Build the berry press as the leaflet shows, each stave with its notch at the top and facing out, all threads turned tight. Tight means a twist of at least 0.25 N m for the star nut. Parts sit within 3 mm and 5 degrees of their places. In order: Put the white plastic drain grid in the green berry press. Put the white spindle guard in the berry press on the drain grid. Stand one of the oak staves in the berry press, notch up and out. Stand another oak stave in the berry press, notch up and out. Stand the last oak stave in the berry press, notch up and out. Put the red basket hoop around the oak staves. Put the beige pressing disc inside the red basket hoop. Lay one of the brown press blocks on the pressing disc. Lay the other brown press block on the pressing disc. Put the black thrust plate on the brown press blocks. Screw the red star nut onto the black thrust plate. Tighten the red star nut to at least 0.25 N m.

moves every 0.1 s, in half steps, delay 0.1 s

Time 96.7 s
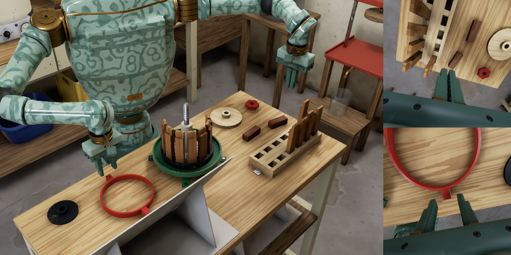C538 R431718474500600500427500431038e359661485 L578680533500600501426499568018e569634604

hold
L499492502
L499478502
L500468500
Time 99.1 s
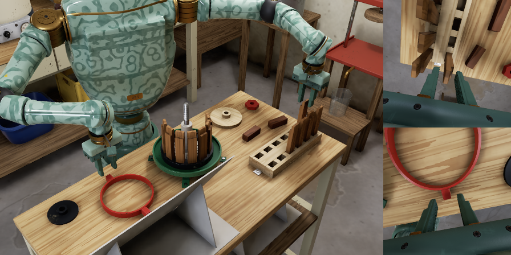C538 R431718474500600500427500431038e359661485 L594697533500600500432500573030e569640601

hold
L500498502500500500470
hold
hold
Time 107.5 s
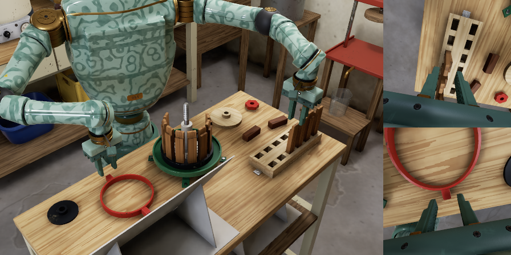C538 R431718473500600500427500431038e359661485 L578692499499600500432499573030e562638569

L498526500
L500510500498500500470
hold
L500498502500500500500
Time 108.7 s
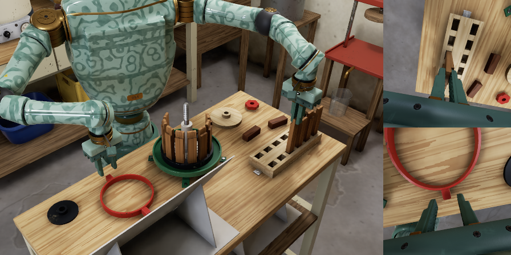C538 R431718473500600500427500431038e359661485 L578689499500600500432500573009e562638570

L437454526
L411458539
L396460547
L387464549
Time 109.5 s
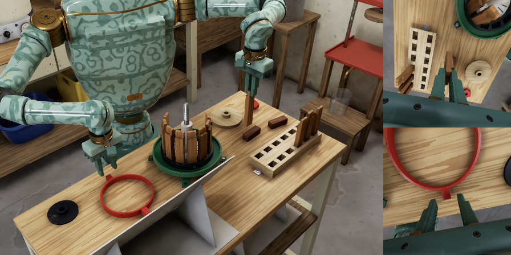C538 R431718474500600500427500432038e359661485 L539673514501600499432501573009e566628581

L379462518
L376460509
L377460502
L377460496
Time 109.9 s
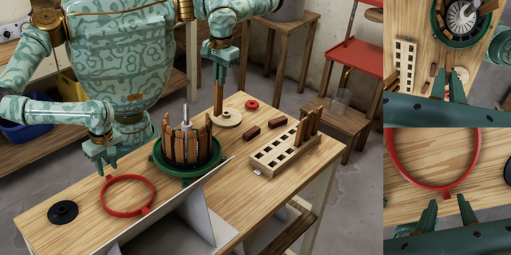C538 R431718474500600500427500431038e359661485 L515665516501600500432500573009e561619574

L378458492
L381460487
L391462484
L414470487
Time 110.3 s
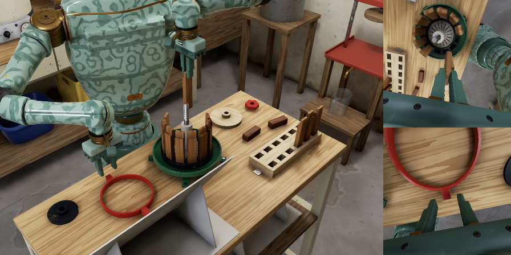C538 R431718473500600500427500431038e359661485 L490657514501600501432500573009e549608559

L442480490
L472490495
hold
hold
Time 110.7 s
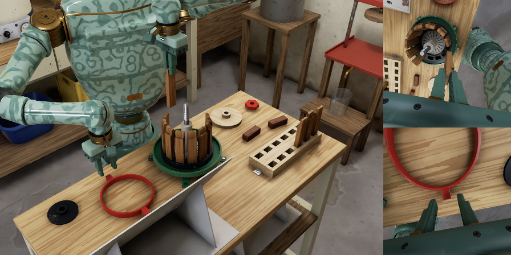C538 R431718473500600500427500431038e359661485 L480653512500600500432500573009e540602553

hold
L498518500
L498542499502498500500
L498574500
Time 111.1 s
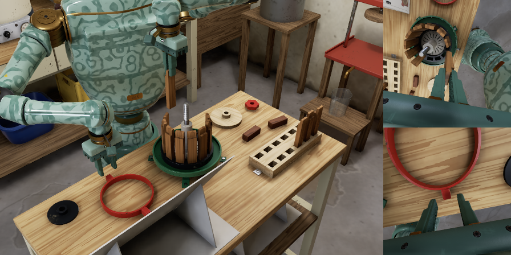C538 R431718474500600500427500431038e359661485 L480656512500600500432500573009e540603552

L498594500
L500602502
L500596502
L500574502
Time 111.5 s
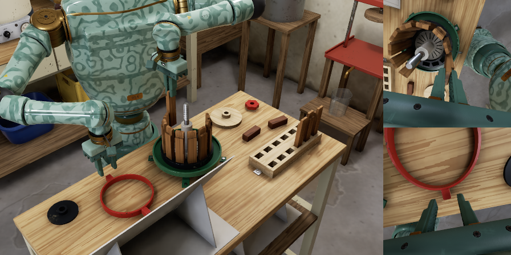C538 R431718473500600500427500431038e359661485 L480675512500600501431499573009e542614548

L499550502
L498534500
L500530500
L500530500
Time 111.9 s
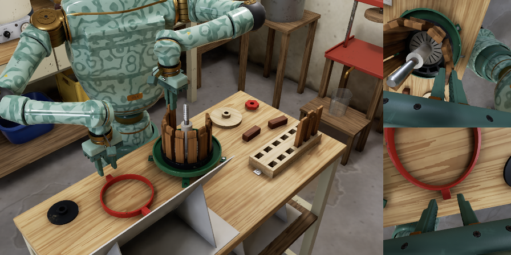C538 R431718473500600500427500431038e359661485 L480686512500600501432499573009e543623546

L500528502
L500518502
Le502512500
hold
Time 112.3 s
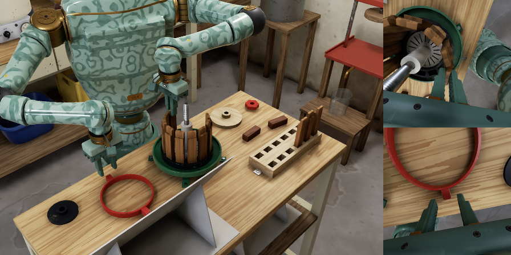C538 R431718473500600500427500431038e359661485 L480691512500600501431499573009e543626546

hold
L498500500500500500517
hold
hold
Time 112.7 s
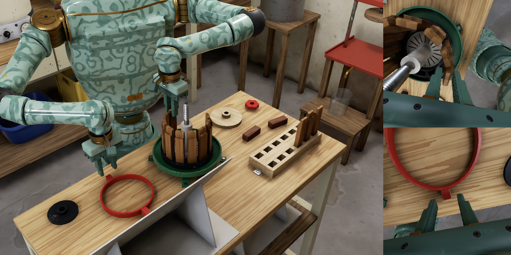C538 R431718474500600500427500431038e359661485 L480691512500600501432499573026e543627546

L500498502
L500496502
L500480502
L500464500
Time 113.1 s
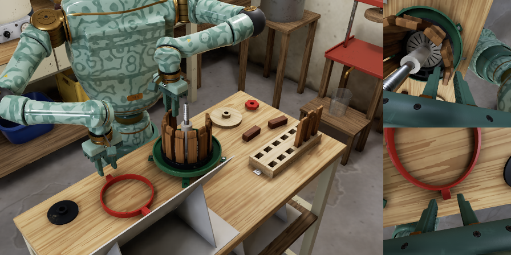C538 R431718473500600500427500431038e359661485 L480690512500600501432499573026e543627546

L506460500
L516464500
L547474498
L578484497
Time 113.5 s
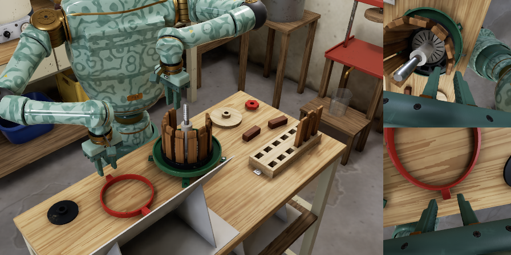C538 R431718473500600500427500431038e359661485 L482683512500600501432499573026e544622547

L604492496
L618496495500500500504
L622500494
L622502494
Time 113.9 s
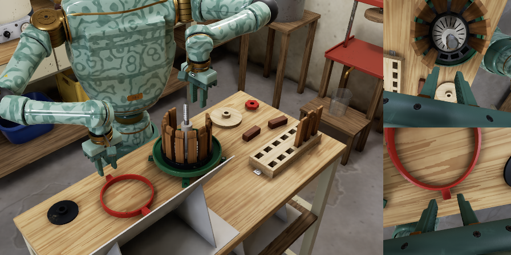C538 R431718474500600500427500431038e359661485 L505681511499600501431499573030e555624560

L622504494500502498500
L622504494
L624504493
L624504493
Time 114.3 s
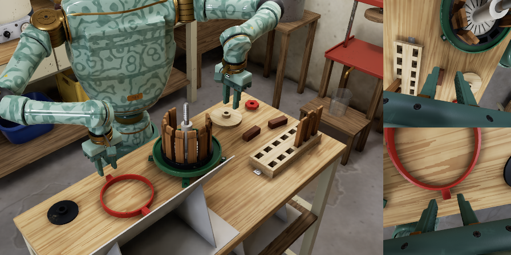C538 R431718474500600500427500431038e359661485 L530682510499600501432499573030e563628573

L622506494
L622508494
L622508494
L622508494
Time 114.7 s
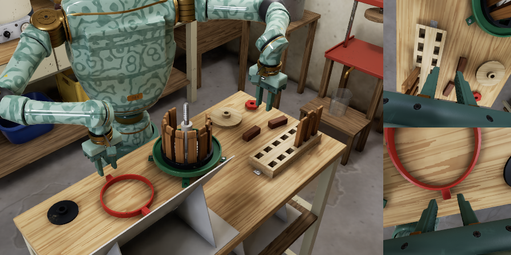C538 R431718474500600500427500431038e359661485 L556684508499600501432499574030e566632580

L620510494
L614512494
L589516494498500499500
L563518495
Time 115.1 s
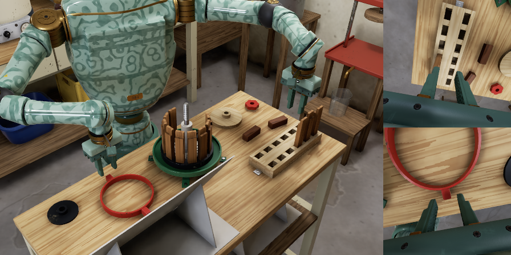C538 R431718474500600500427500431038e359661485 L581686507499600501432499573030e565635578

L532530496
L510542498
L500546498
L498540499
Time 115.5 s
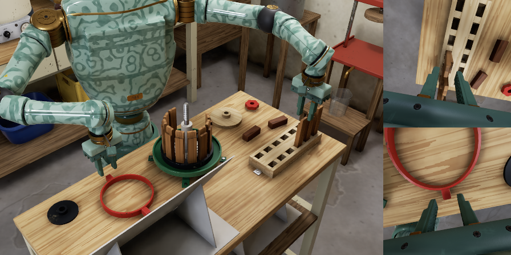C538 R431718473500600500427500431038e359661485 L587693507499600500432500574030e564638576

L498524500
L498508500500500500470
hold
hold
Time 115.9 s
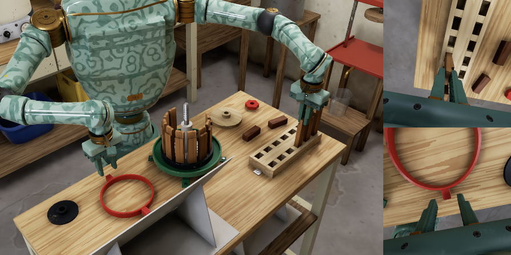C538 R431718474500600500427500431038e359661485 L586698507499600500432500573009e564641576

hold
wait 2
L500478500
L500458500
L499448502500502500500
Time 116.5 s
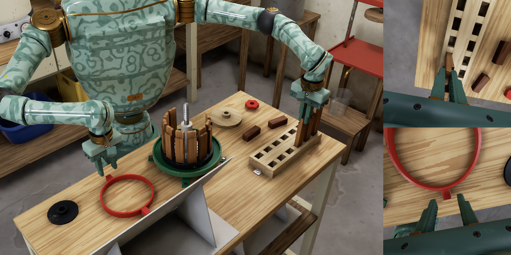C538 R431718473500600500427500431038e359661485 L587695507500600500432500573009e564640576

L493450504500504500500
L472456505500506500500
L448462505500508500500
L418460508500514500500
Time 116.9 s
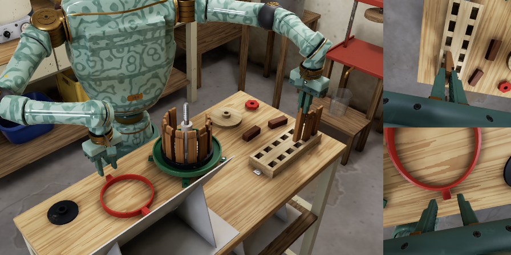C538 R431718473500600500427500431038e359661485 L583685507500600500435500576009e565636577

L394456512500518502500
L382456513502518501500
L377456512502518501500
L377458512502518501500
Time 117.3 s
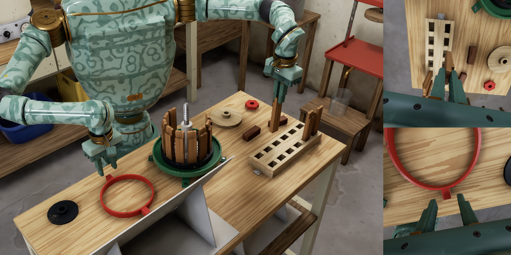C538 R431718474500600500427500432038e359661485 L561677509501600500444501583009e566632581

L375458513500518502500
L376460515500518502500
L376460515500518502500
L375460513502518501500
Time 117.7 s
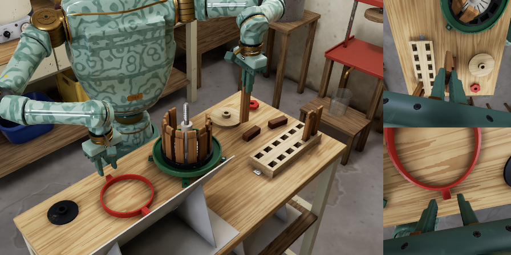C538 R431718474500600500427500431038e359661485 L536668512500600500455501589009e565626578

L375460513502518501500
L375462513500518502500
L378462514500518502500
L380462514500518502500
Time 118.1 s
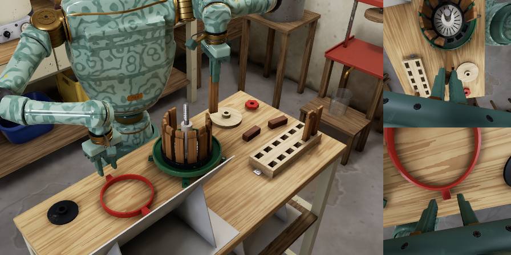C538 R431718473500600500427500431038e359661485 L510660514501600500467500594009e559617569

L387464512500516502500
L412474510500512502500
L442482506500508502500
L472490503
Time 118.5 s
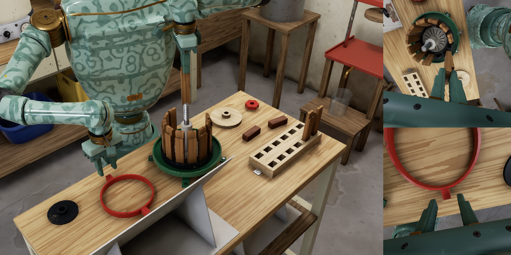C538 R431718473500600500427500431038e359661485 L490654516501600500477500597009e549608559

L490496502
hold
hold
L500518500
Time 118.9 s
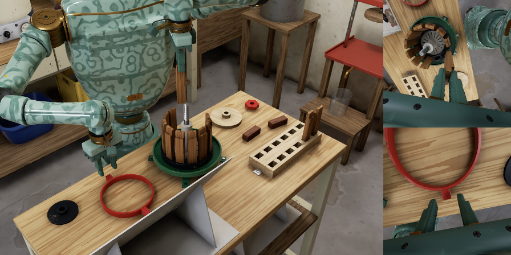C538 R431718474500600500427500431038e359661485 L488653516500600501478499597009e547607557

L500542500
L500572502
L500594502
L500604502
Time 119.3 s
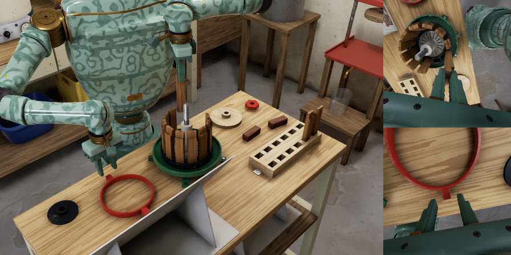C538 R431718473500600500427500431038e359661485 L488664516500600501478499597009e549612556

L500598500
L499574502
L499550502
L500534502
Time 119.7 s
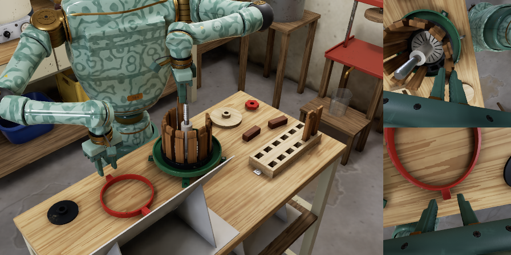C538 R431718473500600500427500431038e359661485 L488683517500600501478499598009e550626553

L500530500
L500530500
L500528500
L499518502
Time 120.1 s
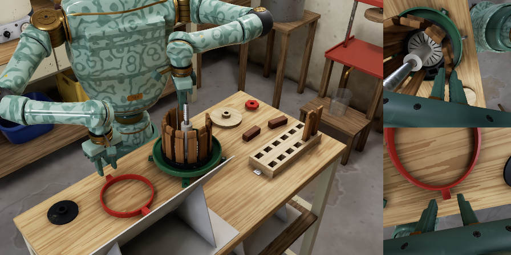C538 R431718473500600500427500431038e359661485 L488689517500600501478499598009e551631553

hold
hold
hold
L500500500500500500517
hold
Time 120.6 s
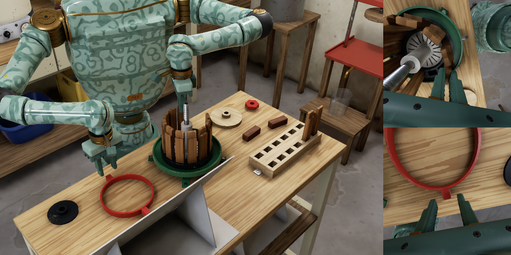C538 R431718473500600500427500431038e359661485 L488691517500600500478500598009e551632553

hold
hold
L500496502
L500480502
L500462502
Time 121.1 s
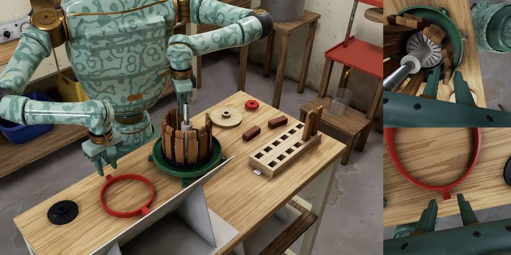C538 R431718473500600500427500431038e359661485 L488691517500600500478499598026e551632553

L506458500500498500500
L521464501500494500500
L554476503500490500500
L590484504500488500500
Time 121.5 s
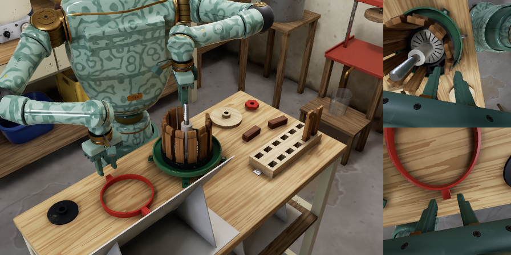C538 R431718473500600500427500431038e359661485 L490683517500600500476500597026e552627555

L614492508500486500500
L626496507500484500504
L630500507502484500500
L630502507501484498500
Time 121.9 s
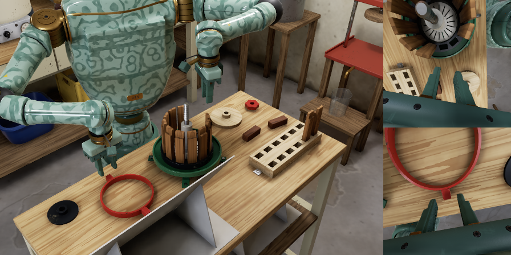C538 R431718474500600500427500431038e359661485 L512681518499600500466500594030e562628571

L630504508500484498500
L630504508500484498500
L631504506500484498500
L631506504500484498500
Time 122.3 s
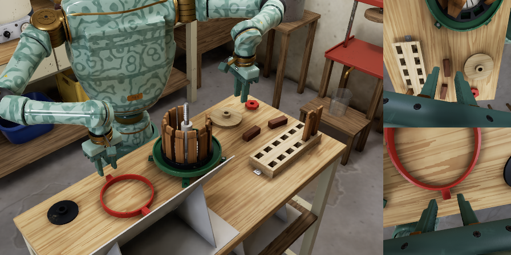C538 R431718474500600500427500431038e359661485 L539682519499600500456500590030e567631586

L631506506500484498500
L630506507500486498500
L630506507500484498500
L630508507500484498500
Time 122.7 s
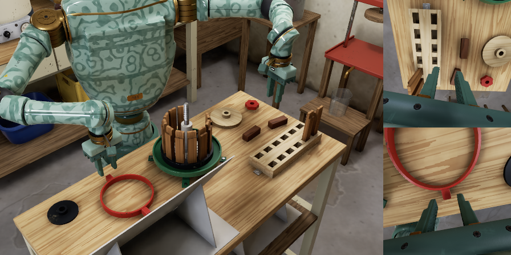C538 R431718474500600500427500431038e359661485 L566683521499600500446499584030e569634593

L630510507501484498500
L623512504500486498500
L602514503500486498500
L575518504499490496500
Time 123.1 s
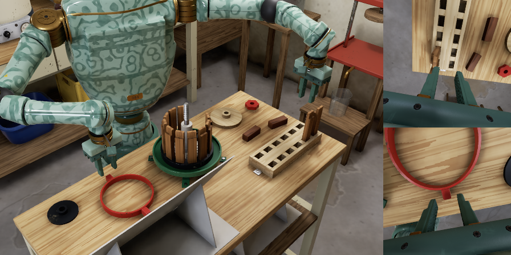C538 R431718474500600500427500431038e359661485 L593685522498600500437499578030e568635590

L542530502499492496500
L514542499
L501546498
L498542499
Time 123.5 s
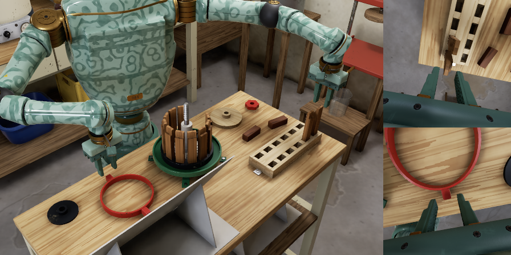C538 R431718474500600500427500431038e359661485 L603692523499600500432500574030e567638585

L498526500
L500508500500500500470
hold
hold
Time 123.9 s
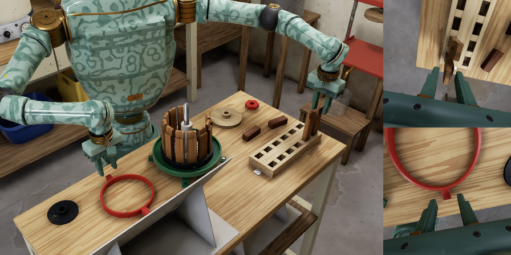C538 R431718474500600500427500431038e359661485 L603698522500600500432500574022e567641585

hold
hold
hold
L498480500
L498460500
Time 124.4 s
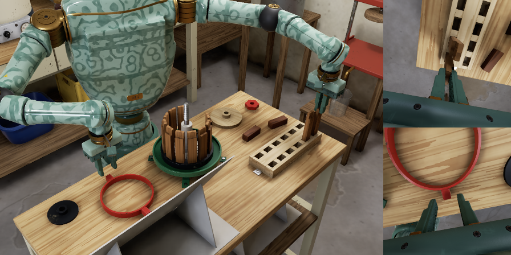C538 R431718473500600500427500431038e359661485 L603697522500600500432500574009e567641585

L499446502500502500500
L492444502500506500500
L467448508500514500500
L440452517500522500500
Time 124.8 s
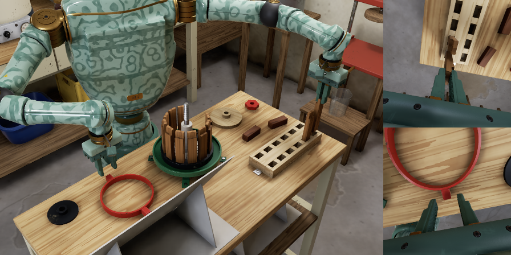C538 R431718473500600500427500431038e359661485 L602687522500600499435500576009e567637586

L414456526500526500500
L394460531502530501500
L384464531502532501500e504482548
L384466529502532501500e502482539
